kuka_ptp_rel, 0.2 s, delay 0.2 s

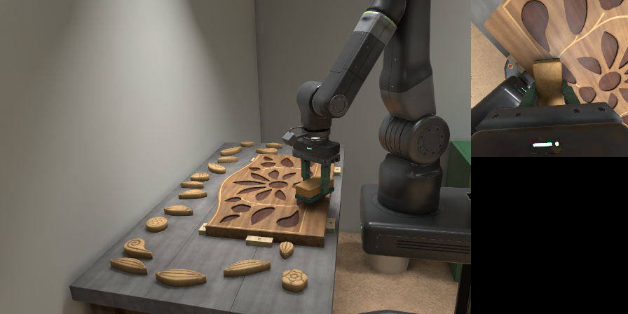R joints -33 14 130 -1 35 -24, 287 66 875, 1 -1 -100, 84 -55 1, 46. Torso joints 412. Base. Camera 213 954 1259, 29 -90 -32, -96 -28 -7

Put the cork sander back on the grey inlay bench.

PTP_REL {A1 -1.94, A2 0.62, A3 -0.90, A4 -0.05, A5 0.02, A6 10.51}
GRIP(36.1)
